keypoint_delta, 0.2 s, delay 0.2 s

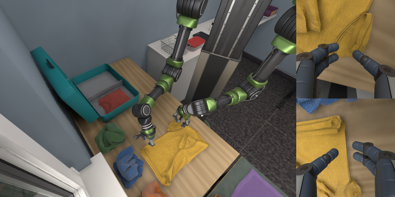R 26 862 392, 0 100 0, -55 0 83, 26, tips 0 -22 146, 12 21 147, -12 21 147. L 241 874 528, 0 100 0, -81 0 58, 25, tips 0 22 146, 12 -21 147, -12 -21 147. Base. Camera 942, 3 77 64, 100 -3 0

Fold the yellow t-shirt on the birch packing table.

R497523481501500498497499506t500500500i500500500m500500500 L495516521501501499507499492t500501500i500499500m500499500 B500500500
